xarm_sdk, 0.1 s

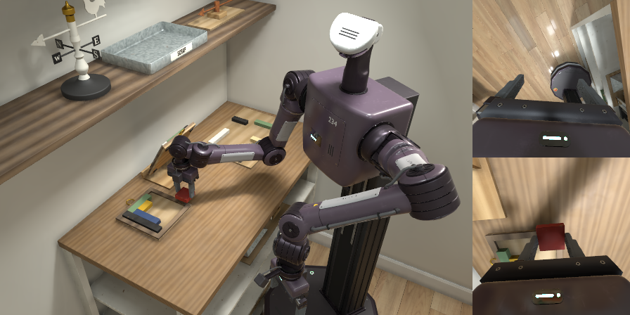R 474 -351 73, -1 0 -100, -55 84 1, 54. L 424 286 174, 0 0 -100, 0 -100 0, 110. Base. Camera 845 831 1152, -36 -72 -60, -90 45 0
right.set_servo_cartesian([473.5, -350.7, 73.4, 179.6, -0.4, -146.8])
right.set_gripper_position(419)
left.set_servo_cartesian([424.3, 286.4, 174.3, 179.9, 0.1, 0.0])
left.set_gripper_position(850)
base.move(0.0, 0.0, 0.0)

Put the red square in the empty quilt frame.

right.set_servo_cartesian([538.6, -340.8, 68.6, 179.9, 0.0, -146.8])
right.set_gripper_position(342)
left.set_servo_cartesian([424.4, 286.6, 174.2, 179.9, 0.1, 0.0])
base.move(-0.1, 0.0, 0.0)
